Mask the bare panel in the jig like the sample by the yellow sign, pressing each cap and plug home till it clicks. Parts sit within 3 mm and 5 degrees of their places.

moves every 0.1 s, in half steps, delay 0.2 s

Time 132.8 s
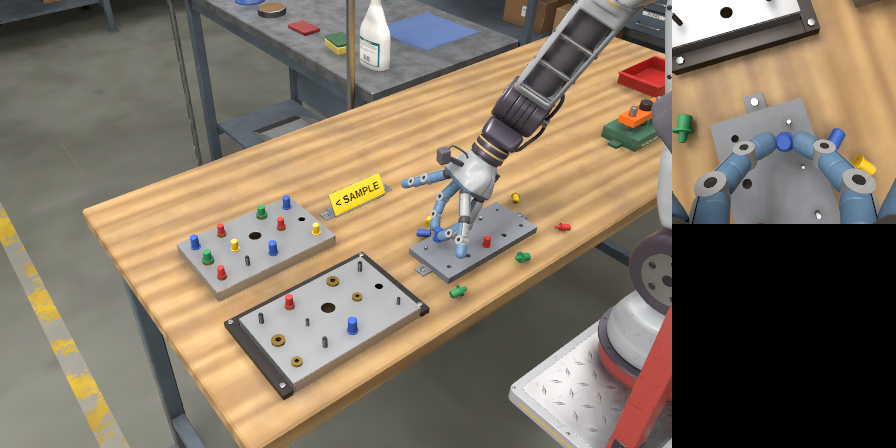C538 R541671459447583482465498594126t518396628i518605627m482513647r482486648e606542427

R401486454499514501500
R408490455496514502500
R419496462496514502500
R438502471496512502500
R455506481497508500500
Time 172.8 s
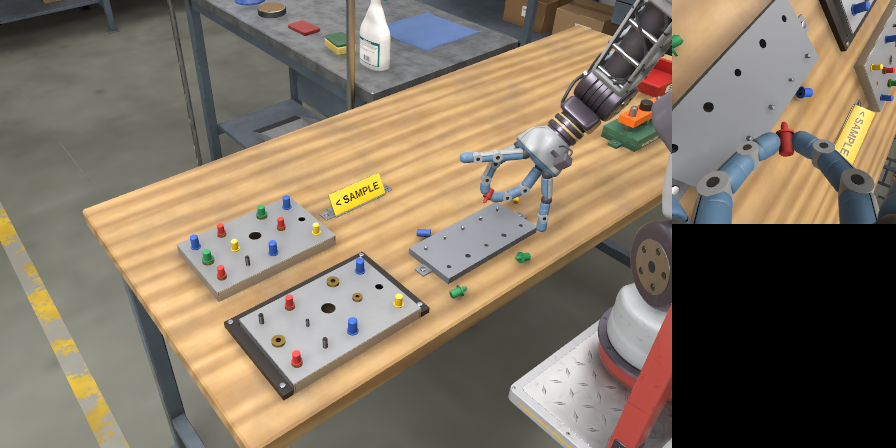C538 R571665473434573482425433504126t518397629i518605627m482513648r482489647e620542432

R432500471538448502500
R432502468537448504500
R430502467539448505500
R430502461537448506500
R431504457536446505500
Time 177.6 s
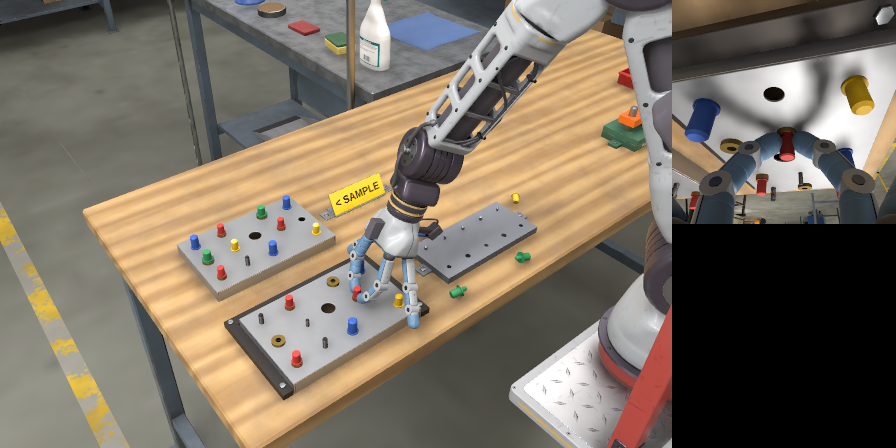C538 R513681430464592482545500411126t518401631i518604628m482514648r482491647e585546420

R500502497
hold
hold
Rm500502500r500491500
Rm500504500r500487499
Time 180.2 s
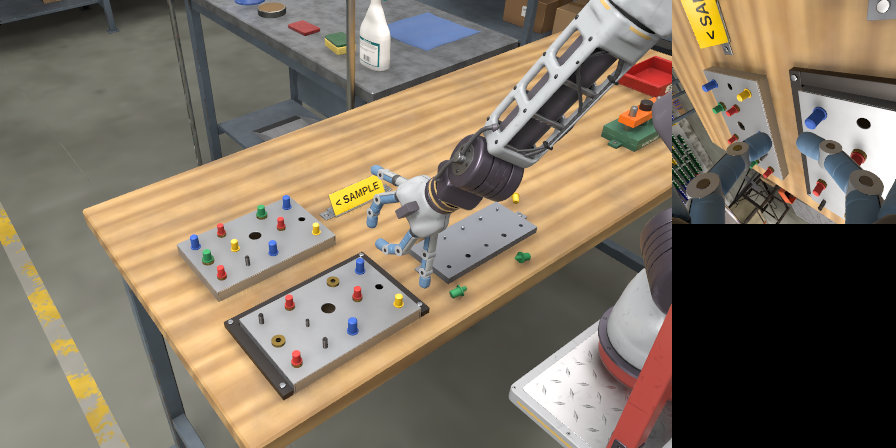C538 R522663449454575548535565432126t518397629i518605627m482517647r482482647e606539408

R516506536530540457500t500500501
R513508533520544456500t500501501
R510510531512548454500t500501501
R507510531502552456500t500501500
R505510531492554461500t500500499
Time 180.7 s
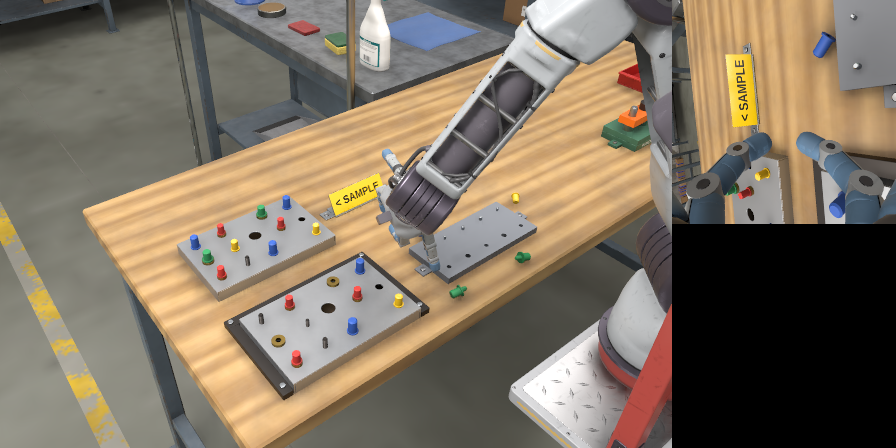C538 R528663459502566575537569438126t518397629i518605627m482517647r482482647e585545407

R506512532485554465500t500500501
R506514532478552467500t500502502
R507514534472552472500t500502501
R507516534466552478500t500499499
R510518536464550481500t500499500
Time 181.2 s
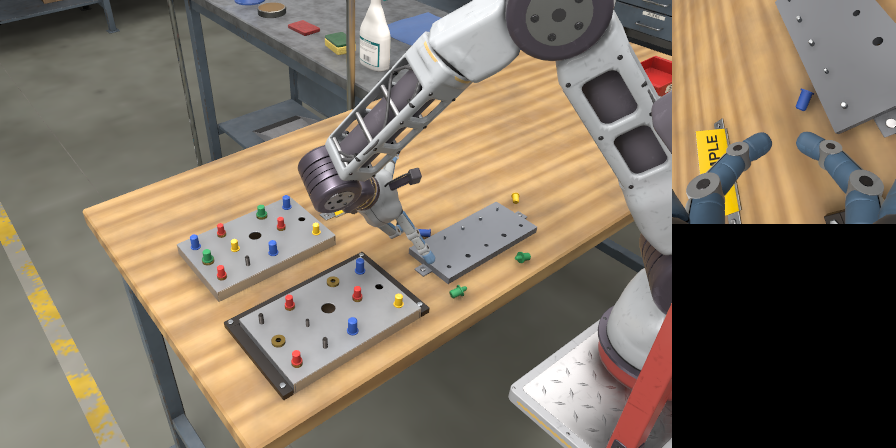C538 R531666466556564552523548416126t518399630i518605627m482517647r482482647e562558417

R513520536461548484500t500501501
R514522532458544487500t500499499
R516526527460538491500
R515528522467528492500t500498499
R516528515477520493500
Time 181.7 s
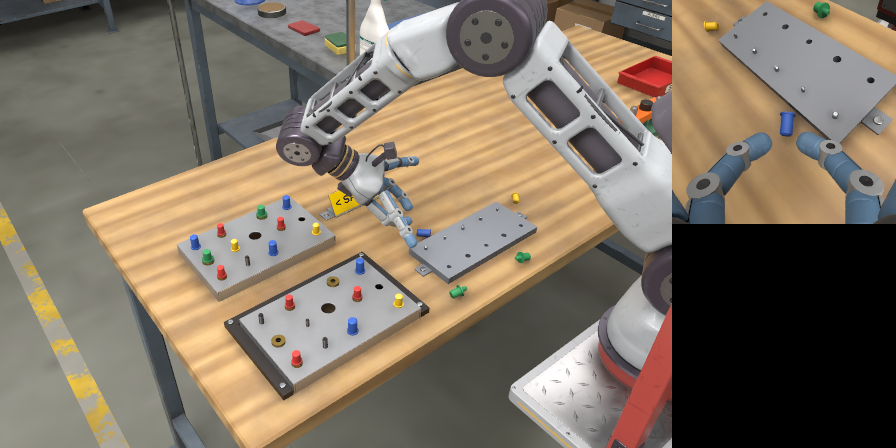C538 R535671473578563499488514402126t518398629i518605626m482517647r482482647e553573438

R510520507488510495500t500499500
Rt500499499
R500502500499500499500
hold
R500500500500500500500
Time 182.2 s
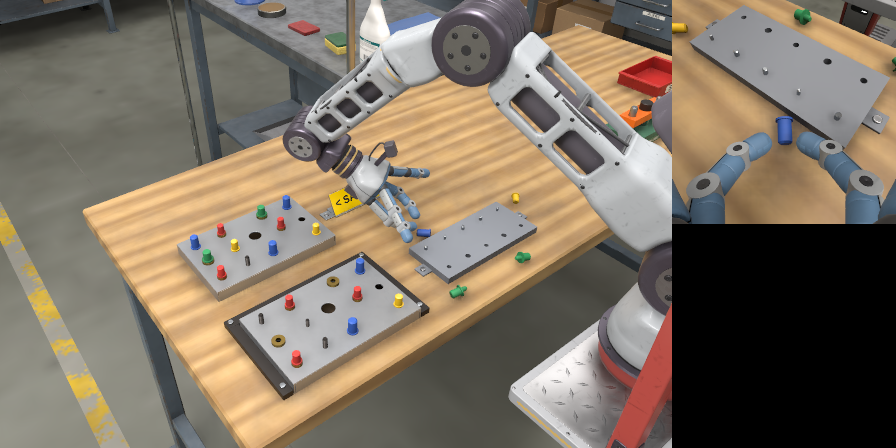C538 R538676476579558481476500403126t518397628i518605627m482517647r482482647e551581449

hold
R504508498
R511520497500498500500
R514526496
R512524495500498500500
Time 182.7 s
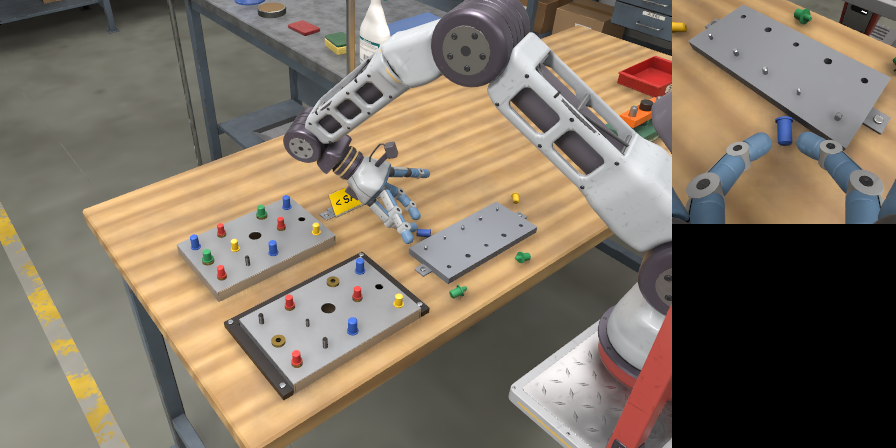C538 R538677475580557480476500403126t518396628i518605627m482517647r482482647e551581449

R508518497
R505512497
hold
hold
hold
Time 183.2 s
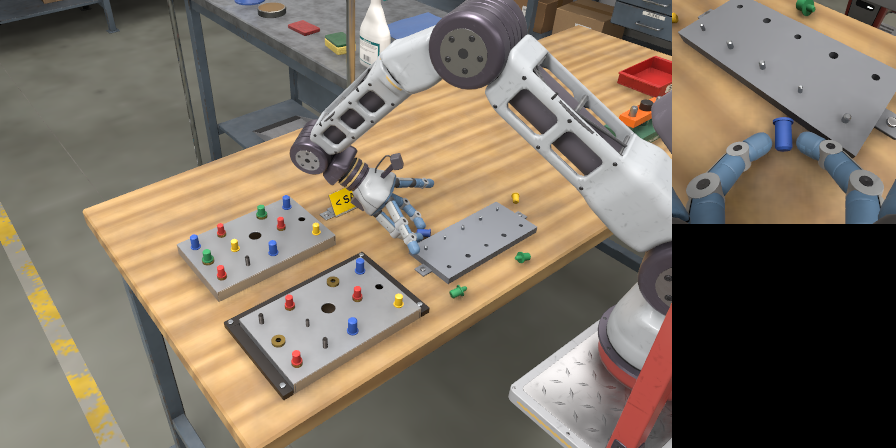C538 R541682474580557481477500403126t518396628i518605627m482517647r482482647e550583450

Rm500495500r500505500
hold
Rm500495500r500506499
Rm500494499r500506499
Rm500494499r500507499
Rm500493498
hold
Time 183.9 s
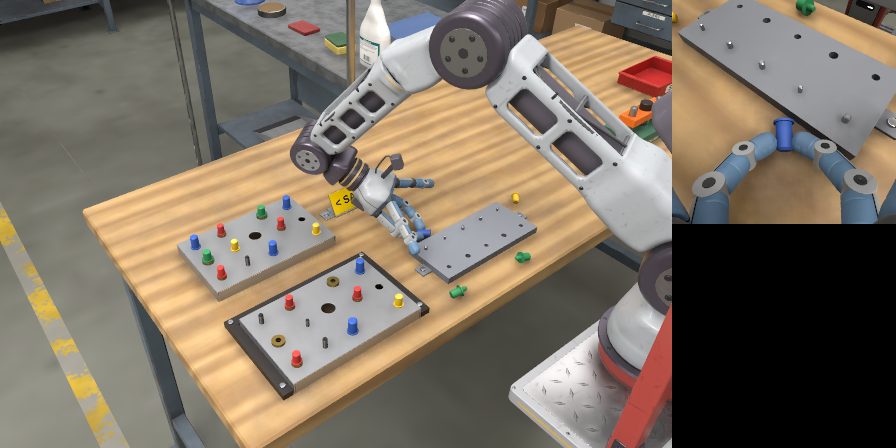C538 R541682474580557481477500403126t518396628i518605627m482513647r482487647e550582450

hold
Rm500494498r500506498
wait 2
R500492500
R499478499503498503500
R494454489512492508500
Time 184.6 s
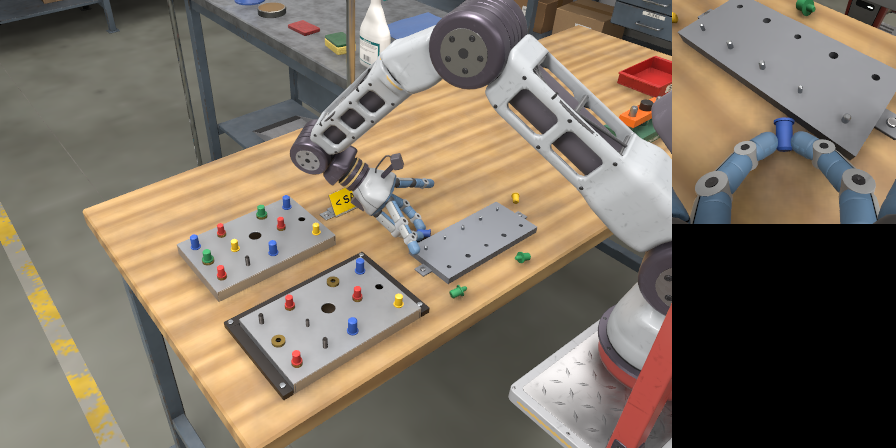C538 R541682475580557481477500403126t518396628i518605627m482513647r482487648e550582450

R486436480522482514500
R478436467532472521500
R472446462538464526500
R468456455538458529500
R466464454537456531500
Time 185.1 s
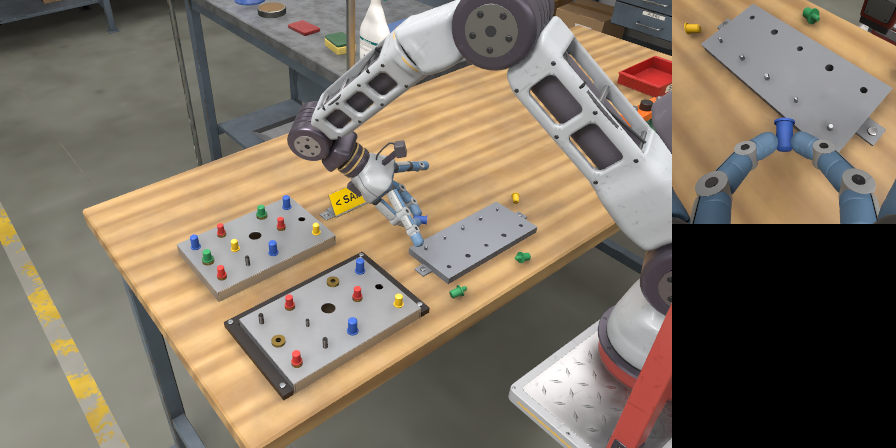C538 R538671471575566500488513401126t518396628i518605627m482513647r482487648e556569438

R465472455533456535500
R465476455529454539500
R461480454524454543500
R458482454518456546500
R455486454511456548500
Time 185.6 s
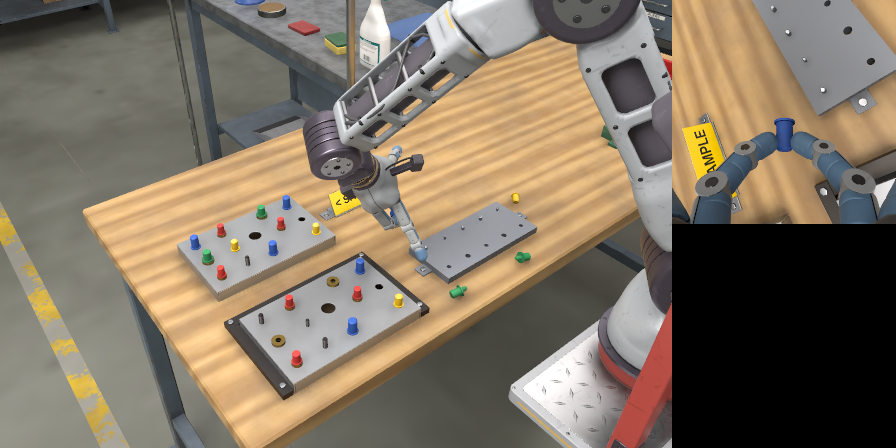C538 R528662461543577547517544412126t518396628i518605627m482513647r482487648e571552416

R454488453504456549500
R446492452493458550500
R439496451484460550500
R432500447476462548500
R427504443467464543500
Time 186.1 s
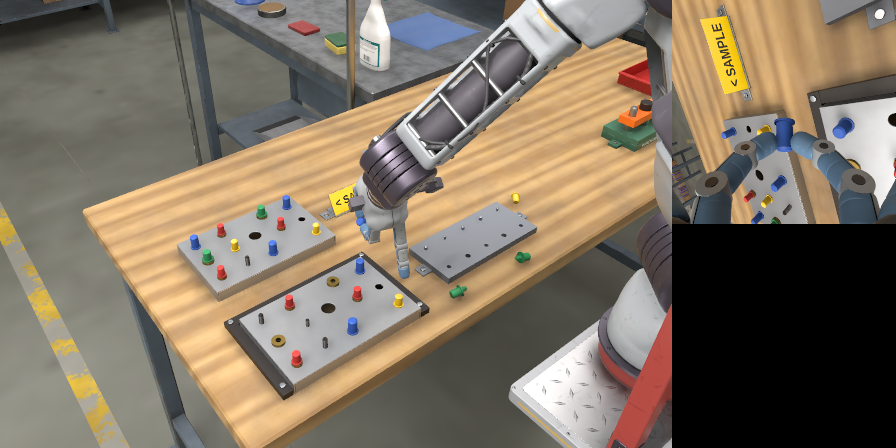C538 R514658449486579559526561425126t518396628i518605627m482513647r482487648e590543406

R423506442454470537500
R423512442445478531500
R420518442440482524500
R419526444439484518500
R422534449442480510500
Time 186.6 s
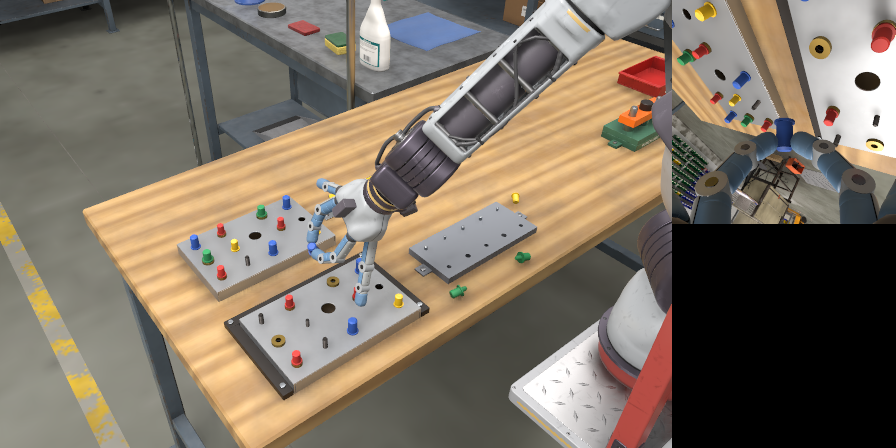C538 R494660432444580522528544415126t518396628i518605626m482513647r482487648e594542408

R431544457449478503500
R452550473464484498500
R471548487480490495500
R486528498491494498500
R493512502
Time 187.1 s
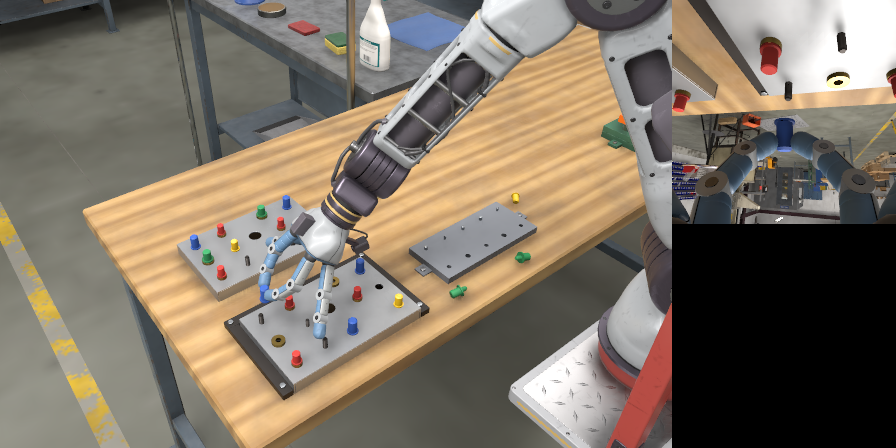C538 R477670417440576476541504409126t518396628i518605627m482513647r482487648e574550417

hold
hold
hold
R500502500503500500500
R499504499
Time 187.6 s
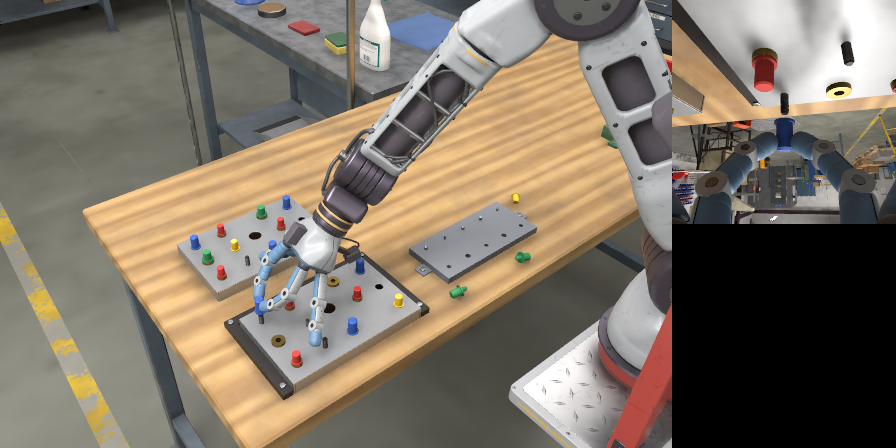C538 R475673417441576472544500410126t518396628i518605627m482513647r482487648e570553419

R499506499503500500500
R500510500
R501508499
R500508500
hold
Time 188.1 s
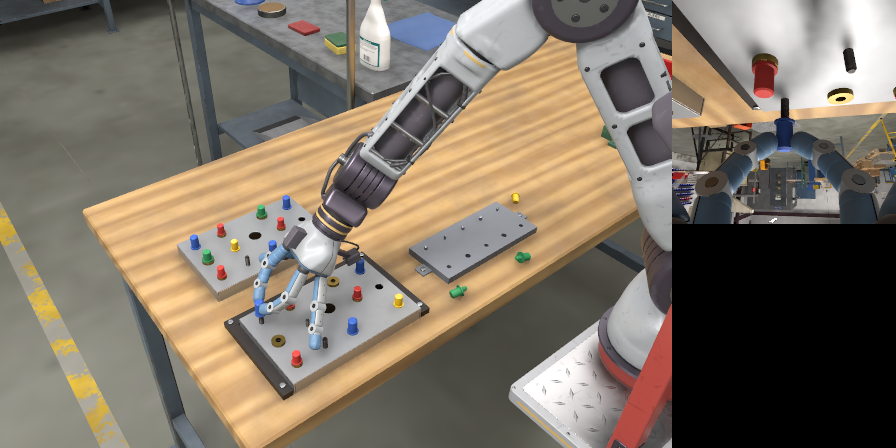C538 R475675417441576473544502410126t518396628i518605627m482513647r482487648e569554418

hold
hold
hold
R500504500
R500508500
R500510500
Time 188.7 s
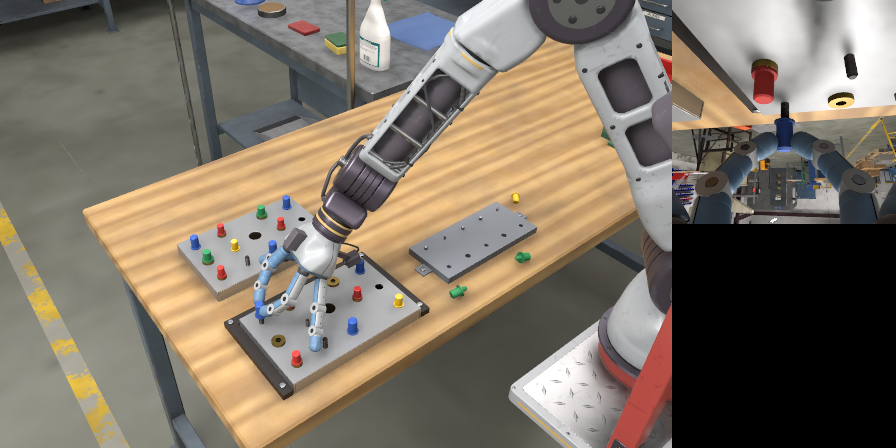C538 R475676417441576473544502410126t518396628i518605627m482513647r482487648e569554418

R500508500
R500508500
hold
hold
hold
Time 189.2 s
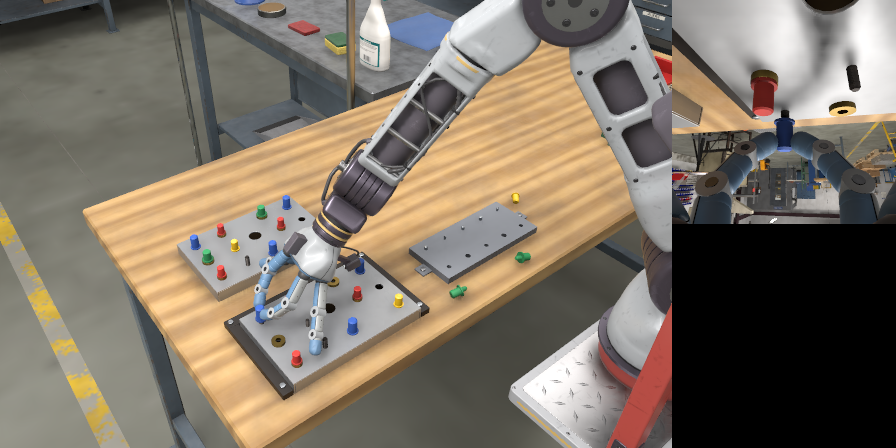C538 R475678417441576473544502410126t518396628i518605627m482513647r482487648e567555419

R500502500m500505500r500495500
Rm500504499r500496499
Rm500504499r500496499
Rm500503500r500497500
hold
Rr500499500
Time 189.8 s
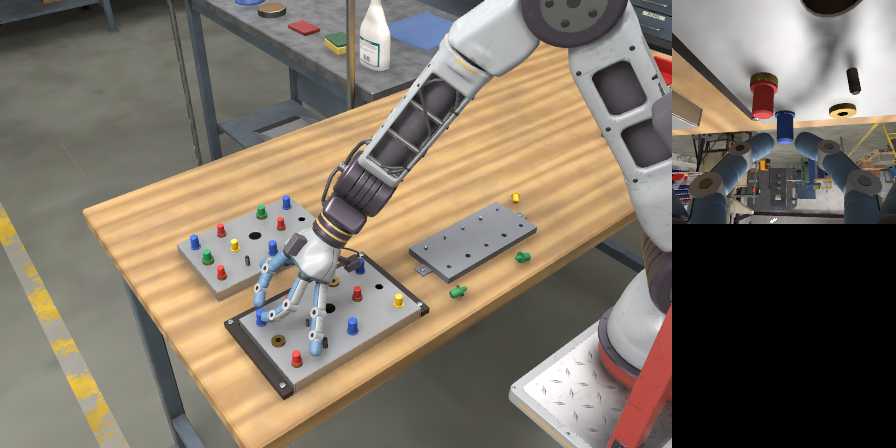C538 R475678417441576473544502410126t518396628i518605627m482517646r482483647e567555419

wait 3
R501492499503500500500t500504503i500498502
R501486496504500501500
R502484489506500503500t500504502
R506490484506500503500
R509494481t500501500
R506502484501500501500t500501500
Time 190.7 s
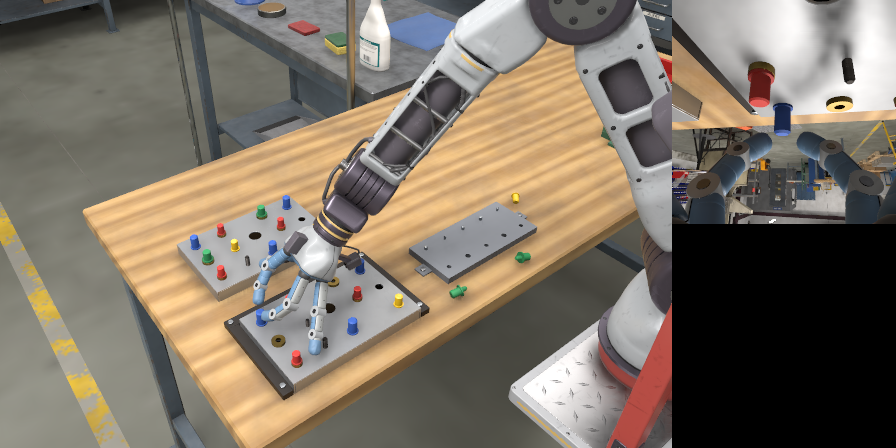C538 R475676416441577475544504410126t518400631i518604628m482518647r482482647e569554417

R504506490
R501508496
R500510500
R500512500
R501516499r500499500
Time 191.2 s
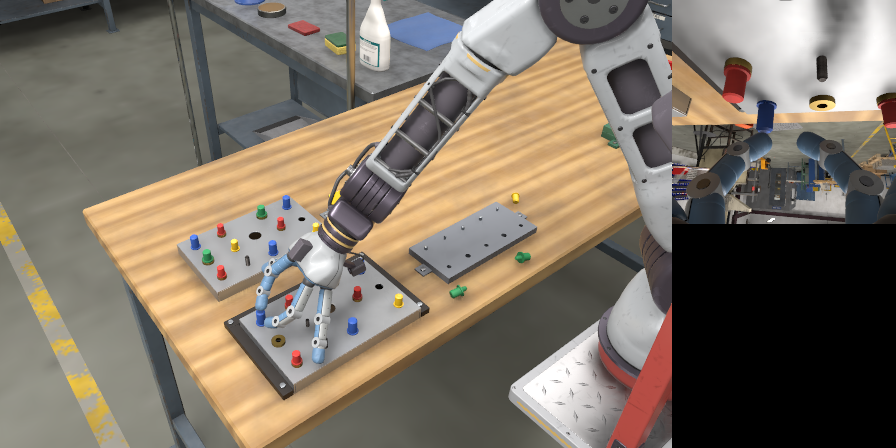C538 R477676412440576476544507410126t518402631i518604628m482518647r482482647e570553415

R501520499
R501522499r500498501
R504522498r500498503
R504522498r500498504
Rr500500504
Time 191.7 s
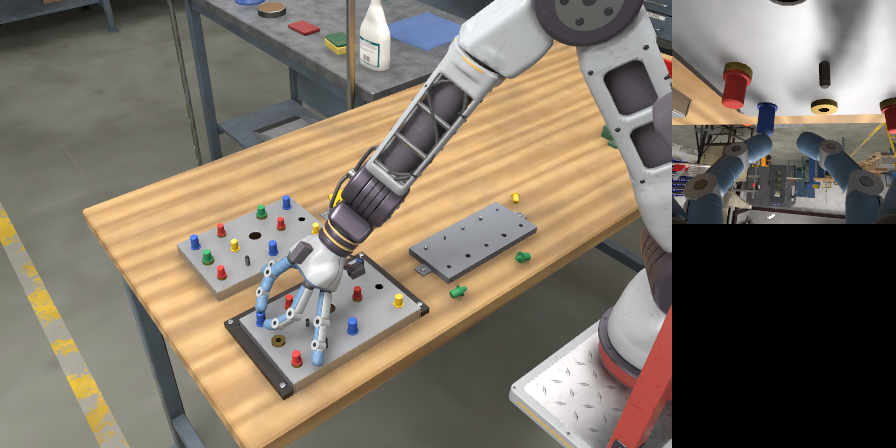C538 R476677412438575476544508410126t518402631i518604628m482518647r482482645e569554416

Rr500501504
hold
R503522497500500494500i500501499r500502502
R501508499500500497500r500500501
R500488500501500499500r500498501
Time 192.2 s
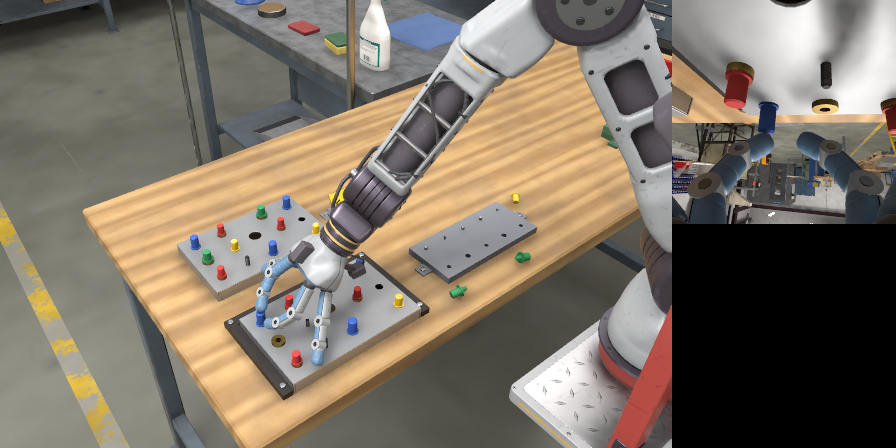C538 R476677413438575477544508410126t518402631i518604628m482518647r482484647e569553416

R496456513509504502500i500501498r500496500
R497430530519510506500r500497500
R505428558536516502500i500502498r500499500
R513442581548520495500i500504496r500501500
R526458593554524484500r500501499
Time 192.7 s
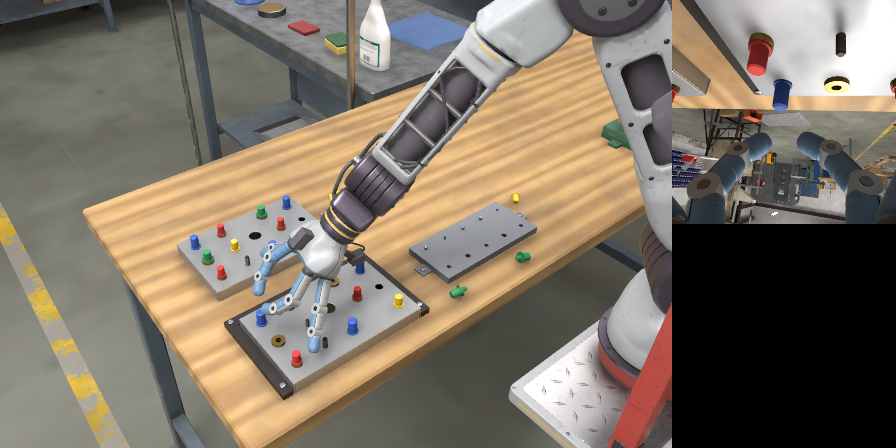C538 R476669416435574484540516410126t518402631i518602629m482518647r482481647e576550414

R541474596555526477500i500503497
R557484586549528466500
R573492574542532459500
R591498555533534451500
R604504537525532448500
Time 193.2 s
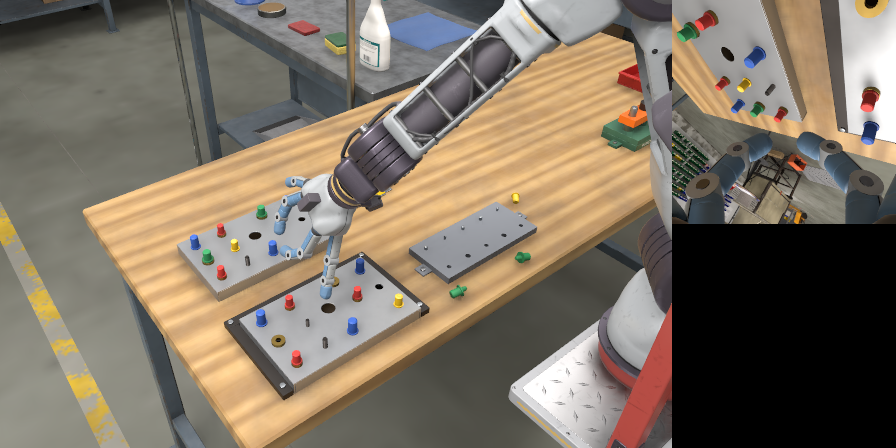C538 R485659440448580531528550418126t518402631i518604628m482518647r482482647e585545410

R609510517518530441500
R609514498511528437500
R604516483502524435500
R599518473496520435500
R587524465494518435500
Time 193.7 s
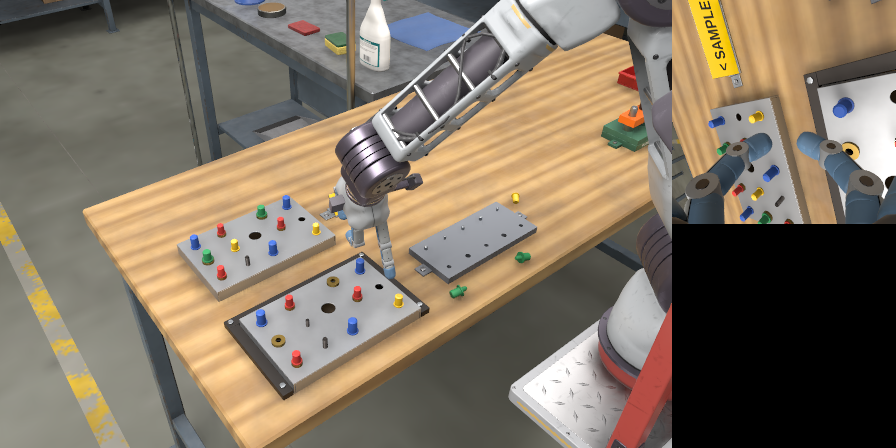C538 R512660449500583556532553422126t518402631i518604628m482518647r482482646e583546407

R580528459492518434500
R568532457489516434500
R561536456486516434500
R552542460487514440500
R544544469489512447500
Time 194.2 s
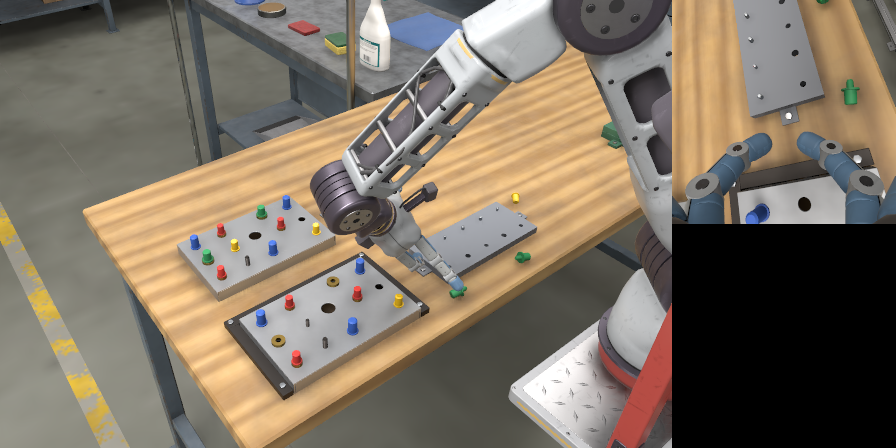C538 R536665440553570548542528414126t518402631i518604628m482518647r482482646e568553406

R533542481491510459500
R524538492494508471500
R514522496496506483500
hold
hold
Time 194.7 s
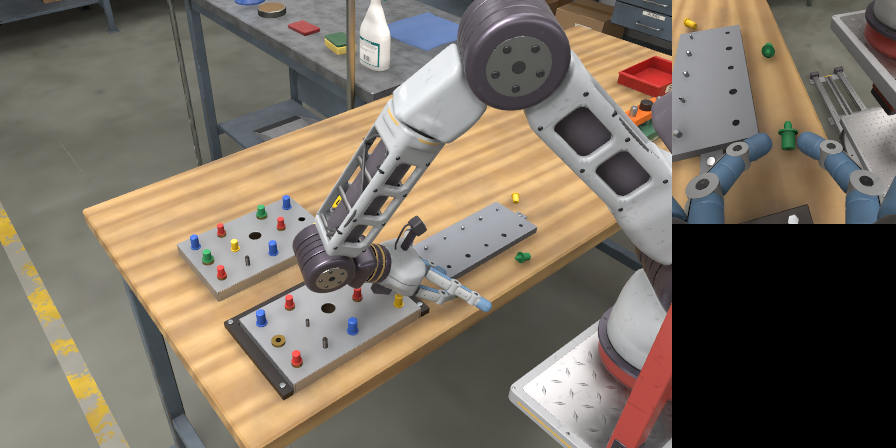C538 R547675433582544536540502408126t518402631i518604628m482518647r482482646e548569407

hold
R507512504
R513524506
R515528508
R512522505
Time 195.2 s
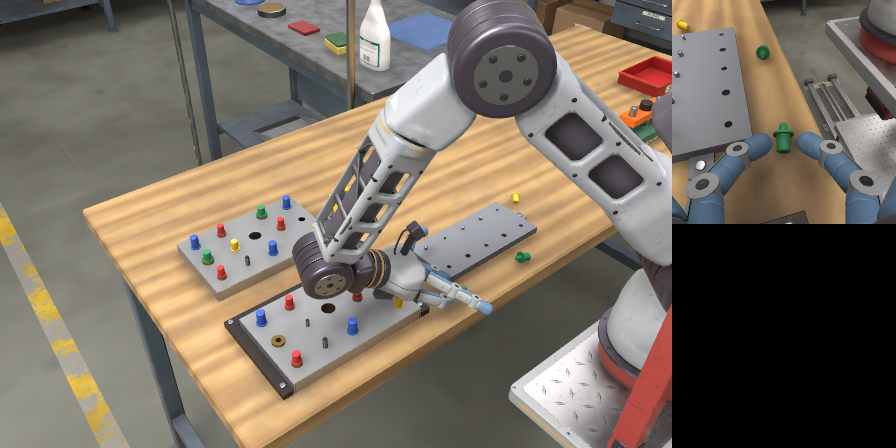C538 R548677433584542535539500408126t518402631i518604628m482518647r482482646e547571408

R510516504
R506512503
hold
hold
hold
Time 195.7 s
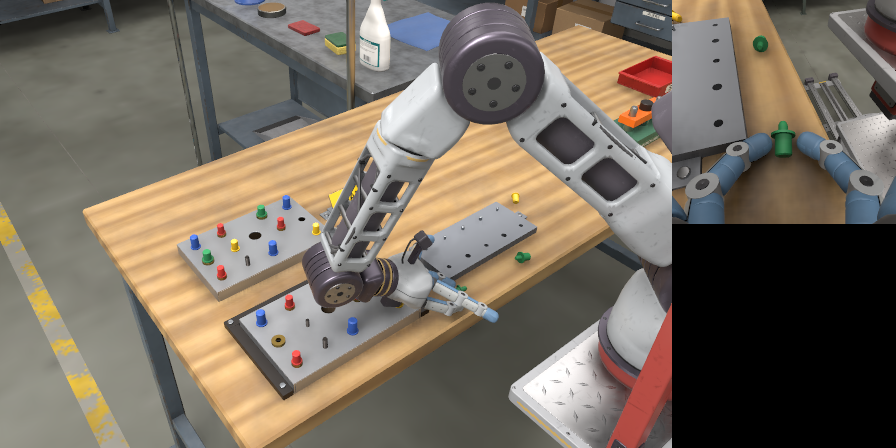C538 R551682434584542535539500408126t518402631i518604628m482518647r482482646e544573409

R500498500
hold
R500498500
hold
hold
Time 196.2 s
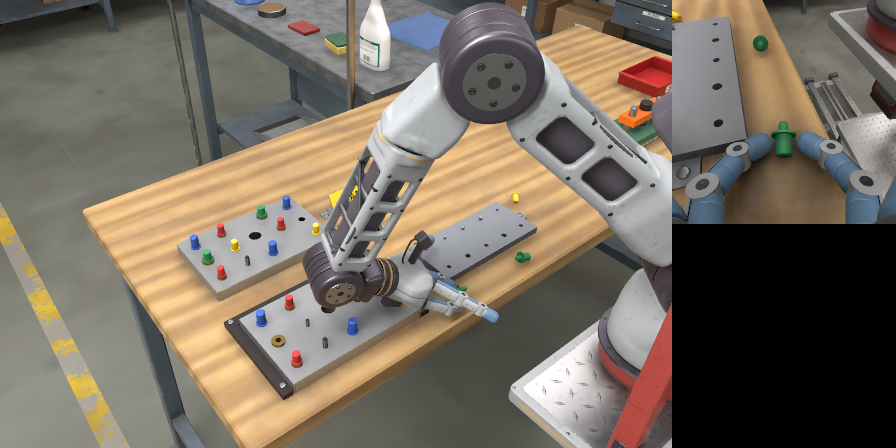C538 R551682434584542535539500408126t518402631i518604628m482518647r482482646e545573409

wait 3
Rm500493499r500507500
hold
Rm500492500r500507500
Rm500493500r500508499
Rm500492499r500509498
Rm500490497
hold
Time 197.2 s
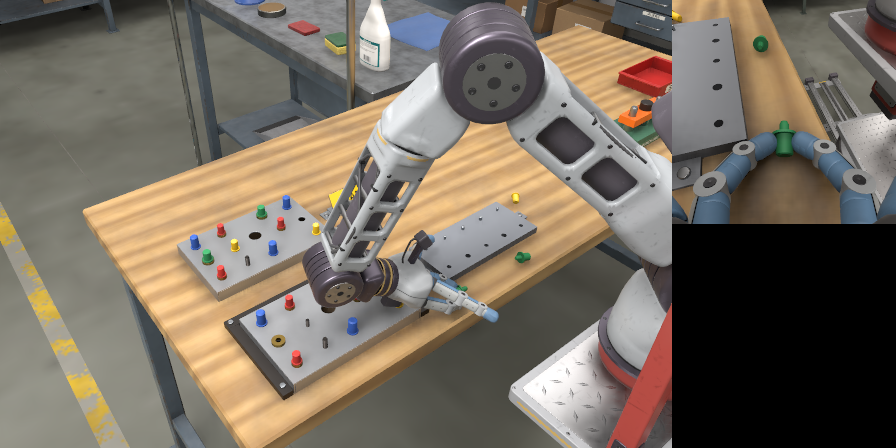C538 R551682434584542535539500408126t518402631i518604628m482513648r482487648e545573409

hold
hold
R500492500
R499480501500500503500
R495456509505498515500
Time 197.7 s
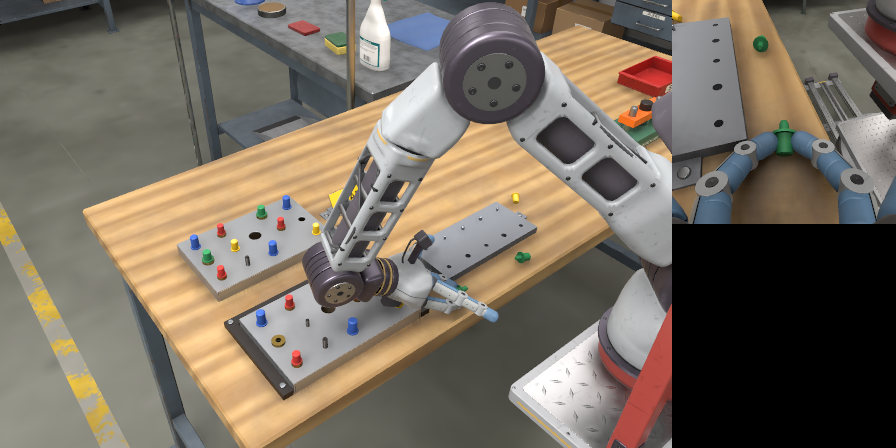C538 R551682434584542535539500408126t518402631i518604628m482513648r482487648e545573409

R487440521510494531500
R476438532514490545500
R464448543518488551500
R453458549520486556500
R440466551520484558500
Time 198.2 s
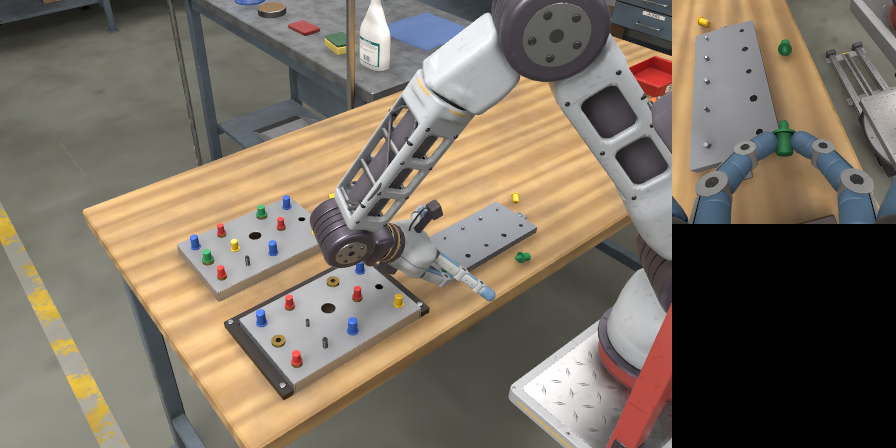C538 R547670439569558543541517410126t518402631i518604628m482512648r482487648e558560409

R430472548517482559500
R420478544516480557500
R407484538513478557500
R398488530509476559500
R390490517502474558500
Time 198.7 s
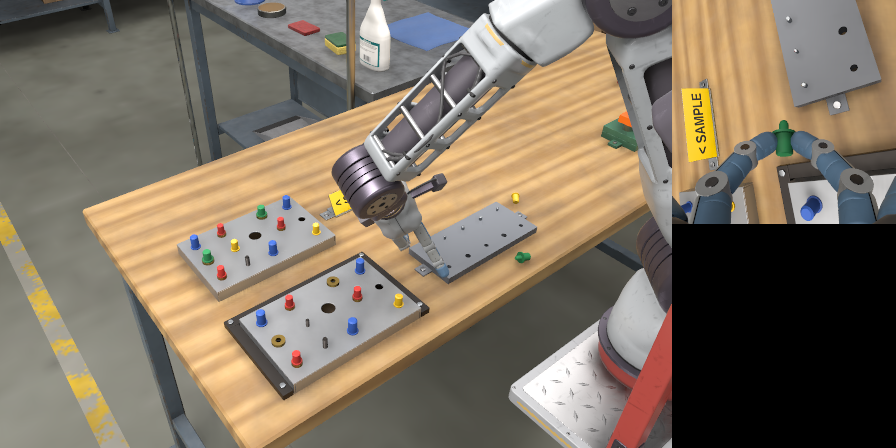C538 R528662452526575561536551422126t518402631i518604628m482512648r482487648e577548408

R385494502495472557500
R384498482489468554500
R390502463482464551500
R405506441471464544500
R421508424461464538500
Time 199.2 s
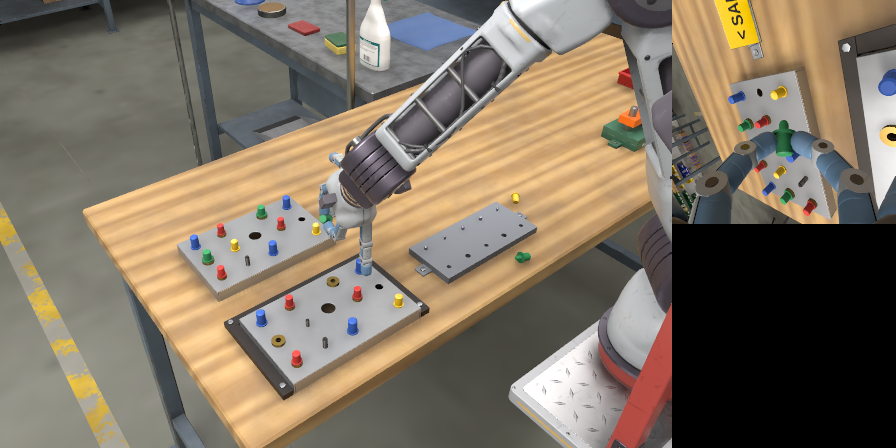C538 R497660453472577557525564427126t518402631i518604628m482512648r482487648e582546409

R443512408451468528500
R462518399444474520500
R476524392441476512500
R487532394441476506500
R502542402445478496500
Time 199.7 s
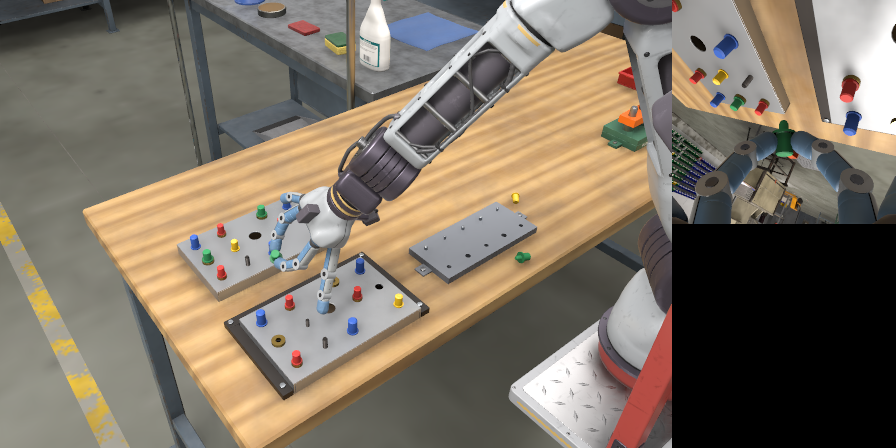C538 R480663429440579514531539413126t518402631i518604628m482512648r482487648e583546410

R512548417454478488500
R514552443468484488500
R512548468482490490500
R506530487493496493500
R503510497497498497500
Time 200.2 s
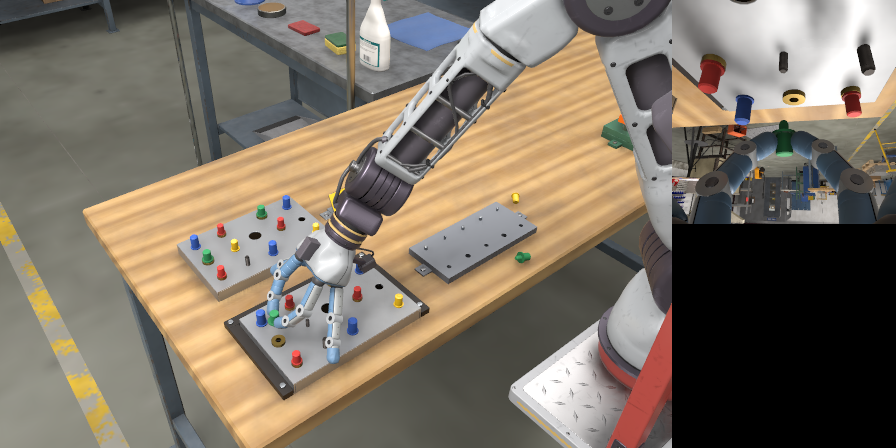C538 R482674408446580473547502412126t518402631i518604628m482512648r482487648e575550413

R500502500
hold
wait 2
R500502500
R499506499501500499500
R499508499
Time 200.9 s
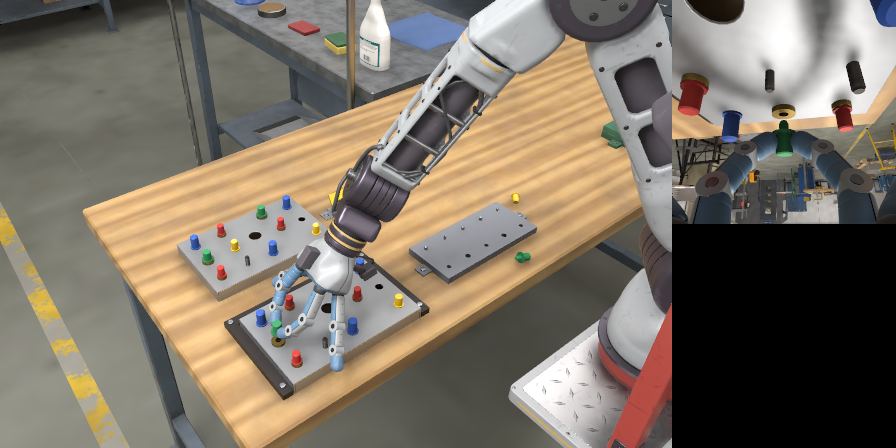C538 R482677407448580471548499412126t518402631i518604628m482512648r482487648e572552414

R500508500
R500508500
R500508500
hold
hold
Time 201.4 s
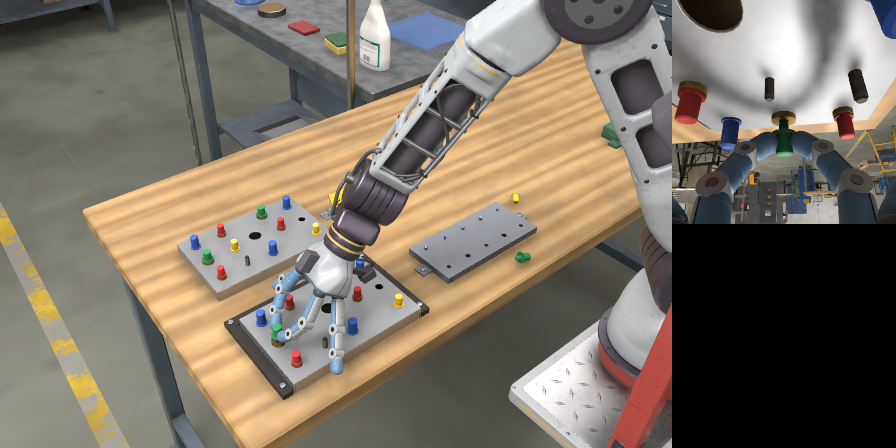C538 R482679407448581471548499412126t518402631i518604628m482512648r482487648e570553414

R500502500
hold
Ri500499500
R500506500503500497500
R499508499504500493500
R500510497505500491500
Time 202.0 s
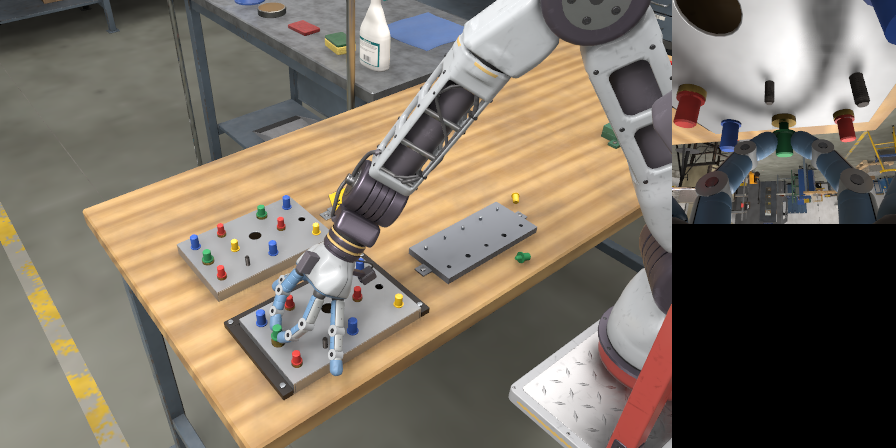C538 R482679407448581471548499412126t518402631i518602629m482512648r482487648e570553414

R500512497505500491500
R500514497504500493500
R500516497504500493500
R500520497
R500522497
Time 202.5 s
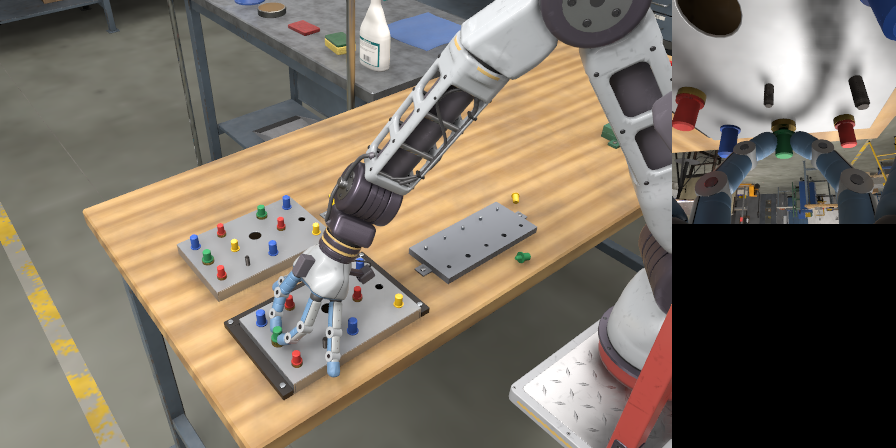C538 R482680407453584474548500412126t518402631i518599632m482512648r482487648e569553413

R501522499
hold
hold
R500522497
R500524497
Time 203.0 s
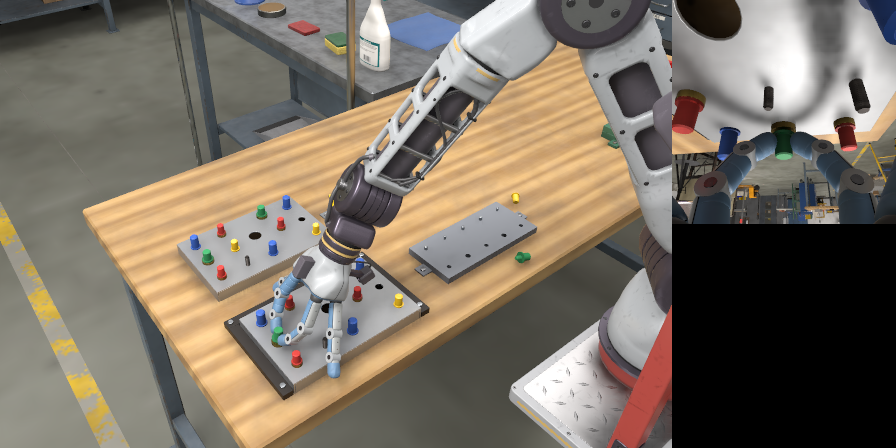C538 R482680407453584474548500412126t518402631i518599632m482512647r482487647e569553413

R498526496
R498528496
R498528496
hold
hold
